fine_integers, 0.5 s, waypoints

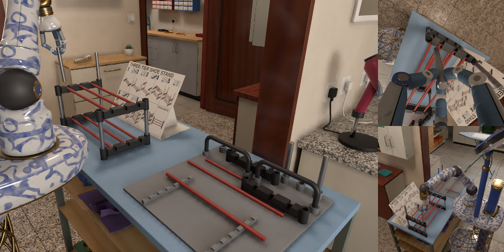R 333 469 1152, 18 0 -98, 98 0 18, 9, tips 0 -13 145, 12 7 145, -10 6 145. Base. Camera -102 -852 1366, 62 68 -40, 74 -67 2
33347,46883,115247,21270,21316,1892,923,0,-1253,14463,1156,658,14484,-1031,618,14468,0,0,0

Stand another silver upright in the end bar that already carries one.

31711,48850,114494,21333,21365,1932,1397,0,830,13094,-1562,-1112,12282,1638,-968,12304,-1,46,0
